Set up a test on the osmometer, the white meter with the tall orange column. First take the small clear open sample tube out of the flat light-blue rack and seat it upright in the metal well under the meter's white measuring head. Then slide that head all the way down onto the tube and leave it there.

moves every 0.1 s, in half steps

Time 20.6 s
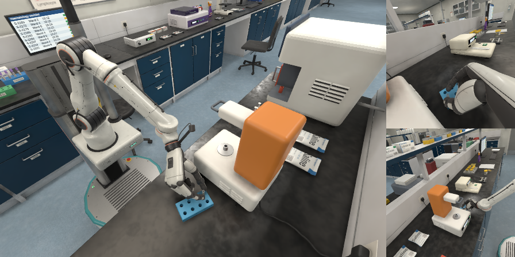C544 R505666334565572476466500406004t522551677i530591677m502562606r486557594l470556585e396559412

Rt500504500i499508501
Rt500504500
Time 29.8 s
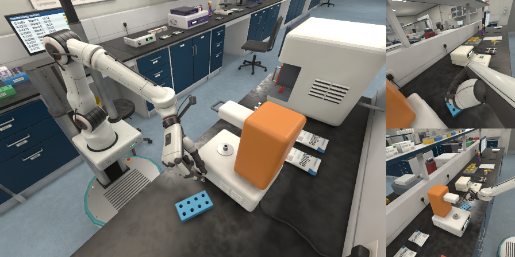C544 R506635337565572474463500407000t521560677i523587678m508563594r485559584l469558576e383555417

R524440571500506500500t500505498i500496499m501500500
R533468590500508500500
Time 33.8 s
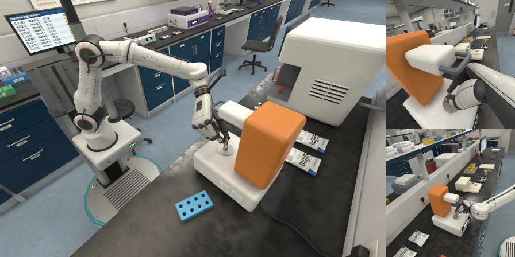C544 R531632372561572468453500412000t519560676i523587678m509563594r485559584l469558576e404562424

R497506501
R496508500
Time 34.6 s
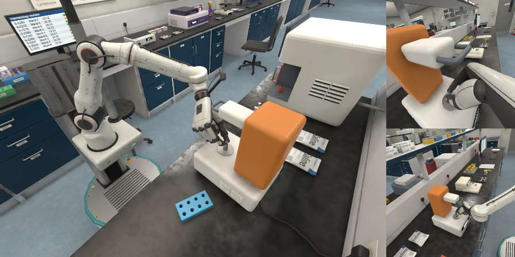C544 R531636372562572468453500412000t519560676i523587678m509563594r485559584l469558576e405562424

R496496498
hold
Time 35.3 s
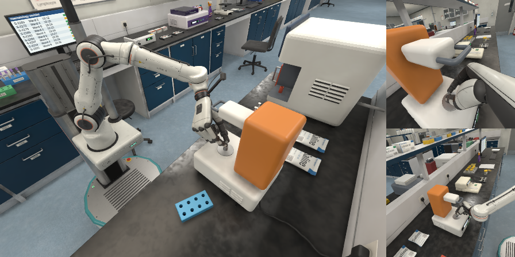C544 R531635372561572468453500412000t519560676i523587678m509563594r485559584l469558576e405562424

Rt501500500i500499500l500500501
Rt500499500i500501500l500500501
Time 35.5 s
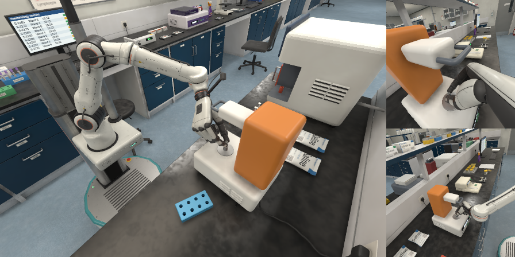C544 R531635372561572468453500412000t519559676i523587678m509563594r485559584l469558576e405562424

Rt500498500i500502500l501500500
Rt500498500i500503500l501500499
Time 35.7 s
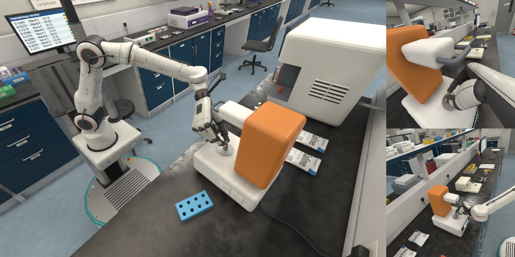C544 R531635372561572468453500412000t519558676i523588678m509563594r485560584l469558577e405562424

Rt500497500i500503500
Rt501489500i499506500m500500503r500500503l500499502
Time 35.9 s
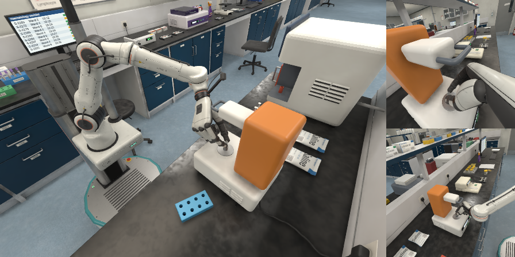C544 R531635372561572468453500412000t519557676i523590678m509563594r485560584l469558576e405562424

Rt502487500i499503500r500501504l501498505
Ri499501500m500500503r500501505l501498505
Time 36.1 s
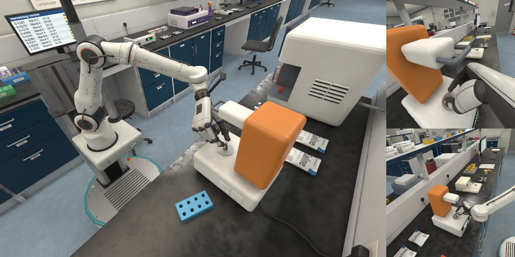C544 R531635372561572468453500412008t520549676i522594678m509563596r485560586l469557578e405562424

Ri499497500m499500503r500500503l501499505
Ri500496500m499500503r500500503
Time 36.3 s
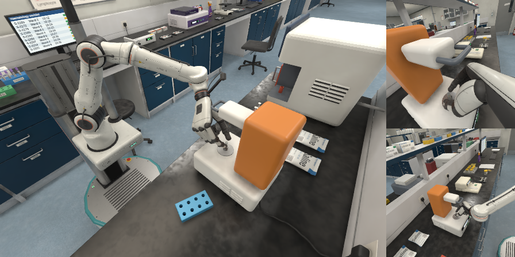C544 R531635372561572468453500412012t521545676i522593678m509563598r485560589l470556582e405562424

Ri500496500m500500503r500499502l500500503
Rm500500503r500499502
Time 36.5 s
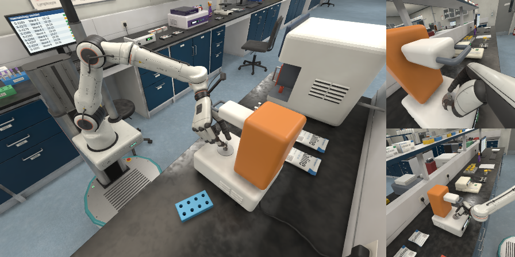C544 R531635372561572468453500412011t521544676i522591678m509563600r486560591l469556583e405562424

Rm500500503l501500501
Rm500500503r500499502
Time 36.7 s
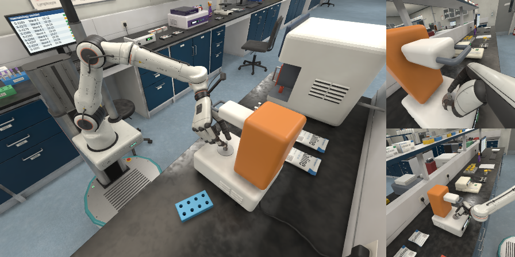C544 R531635372561572468453500412010t521544676i522590678m509562602r486559592l470555584e405562424

R493494501m500500503
R485488504m500500503r500499501
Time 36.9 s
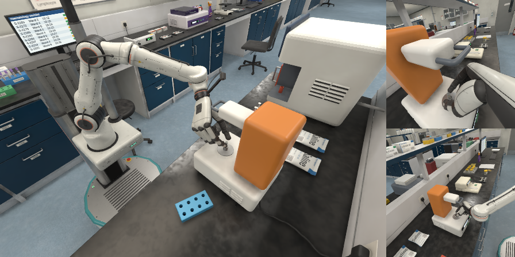C544 R531635372561572468453500412010t521544676i522589678m509562604r486558593l470555585e405562424

R470478508t500504500i500495500r500499501
R454466514
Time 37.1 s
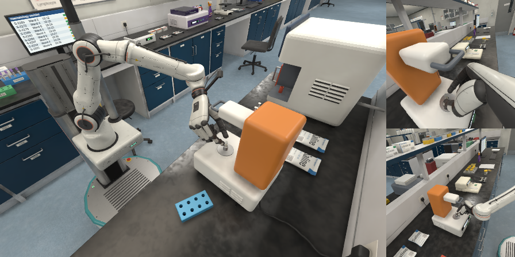C544 R527632373562572468453500412007t521546676i522587678m509562605r486558593l470555585e402560424

R440450520t500504500i500495500
R431440529t500504500i500495500
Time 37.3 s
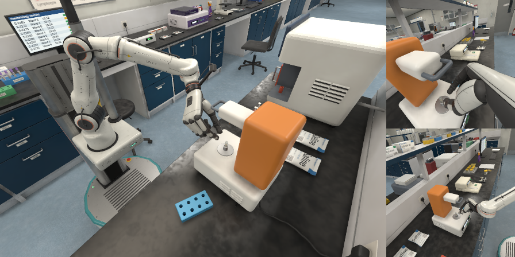C544 R520626376562572468453500412004t521548676i522584678m509562605r486557594l470555585e395558424

R431432534i501495500
R432424532t500504500i501494500
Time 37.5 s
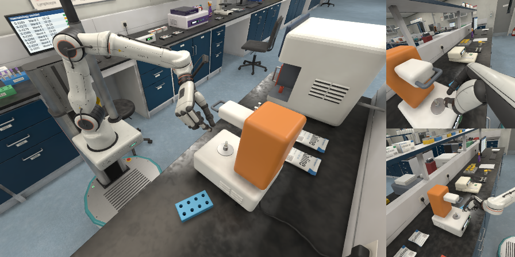C544 R513619380562571468453500411000t521551676i523581678m509562605r486557594l470555585e386556425

R443414526t500504500i501494500
R460406519t500504500i500495500
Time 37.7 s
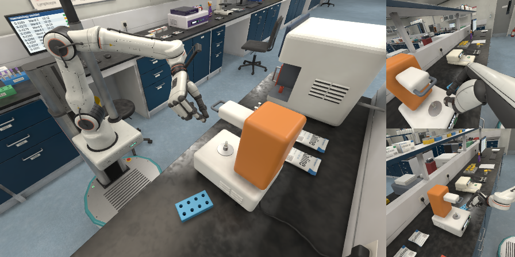C544 R508609383562571467453500412000t521553676i523577679m509562605r486557594l470555585e379554425

R477400511t500504500i500495500
R490400502t500504500
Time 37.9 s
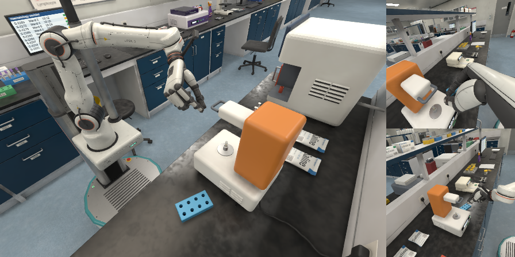C544 R506598384562572467453500412000t521555677i523575679m509562605r486557594l470555585e376554424

R507406494t500504500
R524418487t500501500i500497499
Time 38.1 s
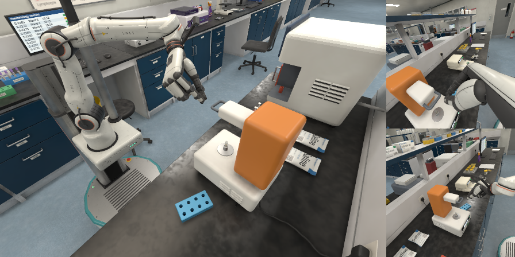C544 R507588383561572468453500412000t521556677i523575679m509562605r486557594l470555585e376554424

R543440478t500504498i501494498m500499498r500500498l500500498
R564466468i501495498m500500495r500500496l500500496
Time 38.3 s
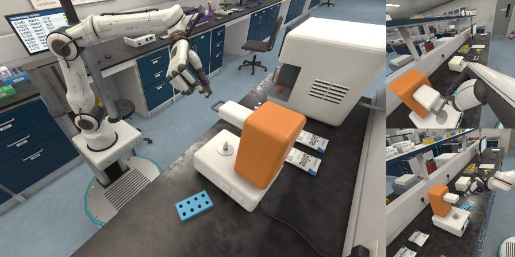C544 R512583380561572468453500412000t521556676i524573678m509562604r486557592l470556583e382555425

R574488464m500500495r500500496
R572500463m500500496r500500496l501501497
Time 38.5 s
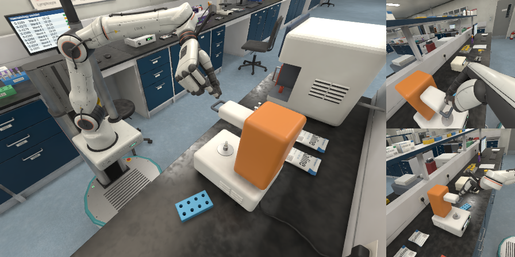C544 R521582377561573468453500412000t521556676i524574678m509562600r486557590l469556581e390556425

R558502470t500504499m500500497r500501497l501501497
R539500478m500500497r500501497
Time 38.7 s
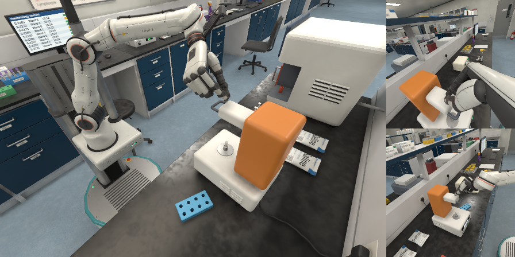C544 R527583374561573467453500412000t521556676i524574678m509562598r486558588l470557579e397559424

R521498488t500503499
hold
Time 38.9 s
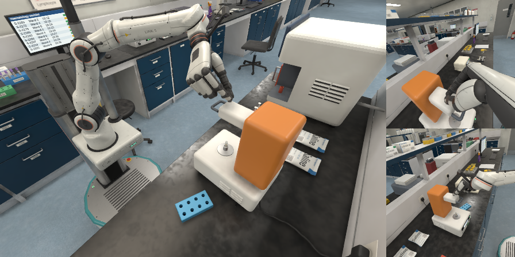C544 R529583373561572467453500412000t521556676i524574678m509562597r486558587l470557578e400560424

hold
hold
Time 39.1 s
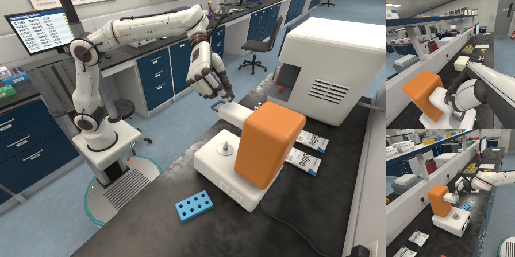C544 R529583373561572467453500412000t521556676i524574678m509562597r486558586l470557578e400560424

R497506501
R498516499i500497499
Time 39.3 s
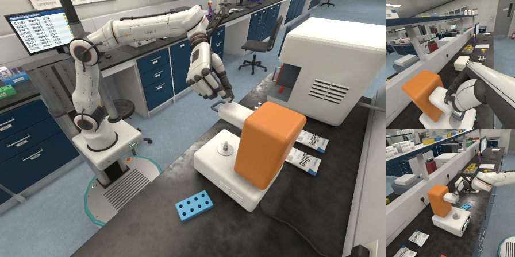C544 R529584373561572467453500412000t521556676i524574678m509562597r486558586l470557578e400560424

R498524499
R496526498t500503499i501497499
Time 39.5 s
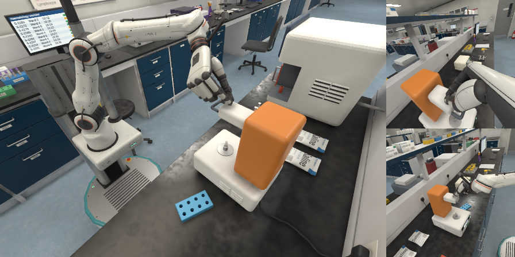C544 R529587373561572467453500412000t522556676i523574678m509562597r486558586l470557578e399559424

R496534500
R498548499t499504499i501496499
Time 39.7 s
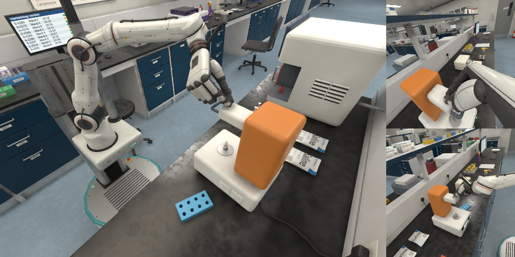C544 R528589373562571467453500412000t524556676i524574678m509562597r486558586l470557578e398559424

R501562498m500500498r500501498l500501499
R499562497i500495499l500501498
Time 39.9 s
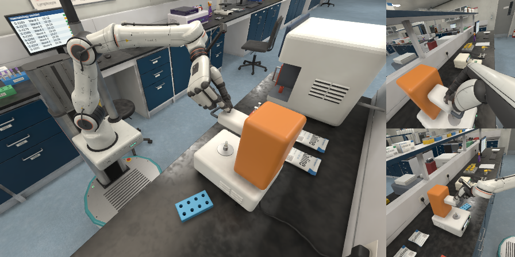C544 R529595373562571467453500412000t524557676i524574678m509562596r486558586l470557578e398559424

R499562497
R499564497t498504499m500500499r499501499
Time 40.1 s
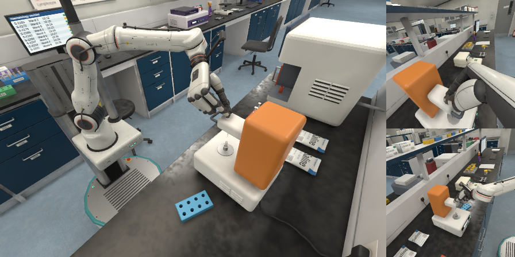C544 R528601373562571467453500412000t523557676i524573679m509562595r486559585l469558576e397559424

R499566497t498505499i501494498
R499564497
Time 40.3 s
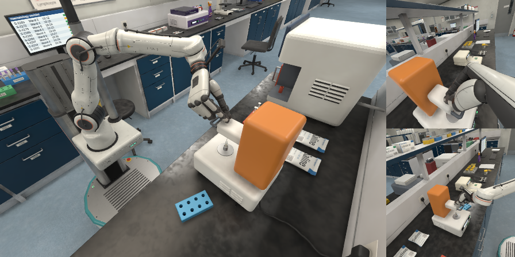C544 R528607373562571467453500412000t523557676i524573678m509562595r486559584l469558576e397559424

R499552497r500500499
R499540497
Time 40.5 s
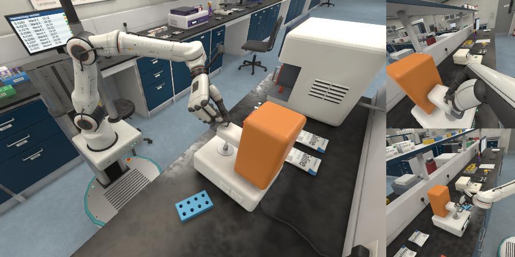C544 R528611373562571467453500412000t524557676i524574678m509562595r486559584l469558576e398559424

R499532497
R501526498
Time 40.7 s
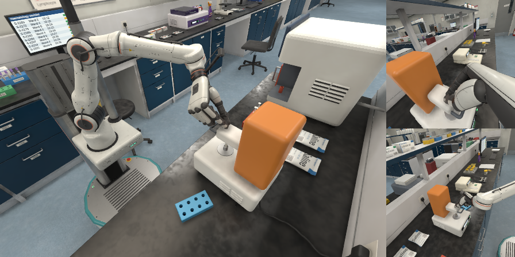C544 R528613373562571467453501412000t524557676i524574679m509562595r486559584l469558576e398559424

R501524498
R499520497i501494498
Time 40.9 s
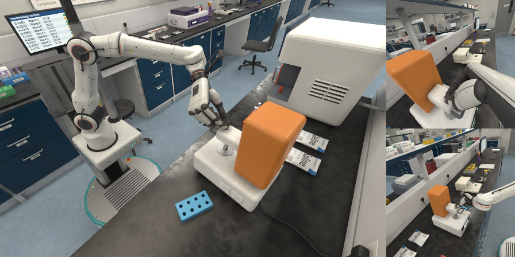C544 R528614373562571467453500412000t524557676i524574679m509562595r486559584l469558576e398559424

R499518497
hold
hold
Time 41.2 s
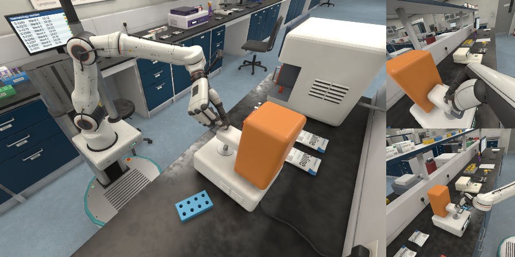C544 R528615373563571467453501412000t524557676i524574678m509562595r486559584l469558576e398559424

R499508497
R499496497
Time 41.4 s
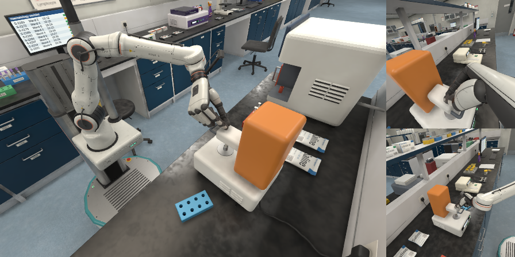C544 R528614373562571468453500412000t524557676i524574678m509562595r486559584l469558576e398559424

R496472498
R488448501t498504499i500495499
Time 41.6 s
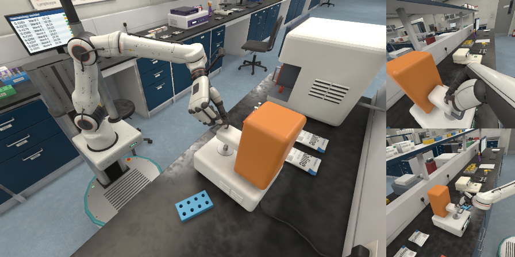C544 R528611373562572467453500412000t522557676i524574678m509562595r486559584l469558576e398559424

R468438507t499486503i498514503m500500502r500500502l501499502
R451446515t500459505i497545504m500500507r500501505l501498504
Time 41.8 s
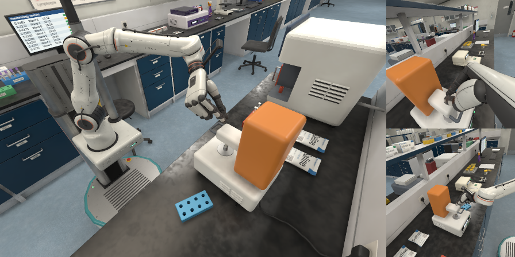C544 R524605374561572467453500412000t521550678i523579680m509562596r486559585l470557577e395558424

R436450519t500438500i496567499m500500509r500499506l501497505
R428450521t501445496i500553497m500500508r500499503l501498504
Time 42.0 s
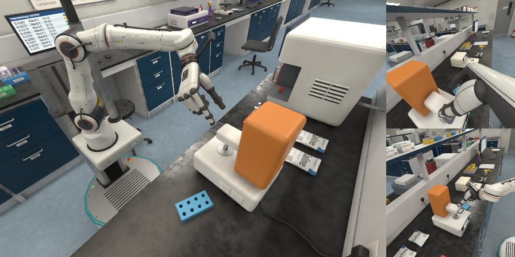C544 R517599376562572467453500412065t522508680i520626682m509562603r486558589l470555581e388556424

R431454521t500466494i501528495m499500503r500500503l500500503
R441462517i502514496m500500502r500500503l500500502
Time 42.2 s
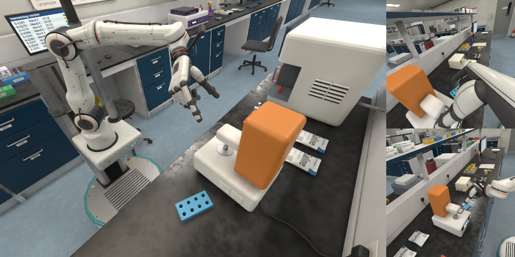C544 R510594379562571467453500412094t522487676i521642678m509562605r486558591l470555582e381554424

R462476511i500508498m500500501l500500502
R477486507r500499502l501500502
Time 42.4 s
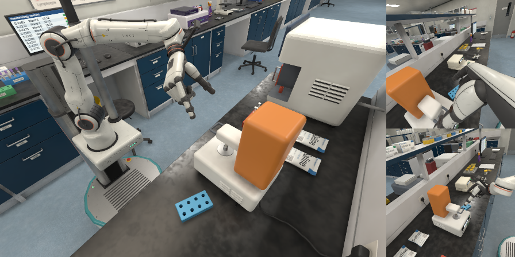C544 R507592380562572467453500412099t521485675i522648676m509562605r486558592l469555584e377554424

R488494501r500499502
R494496499
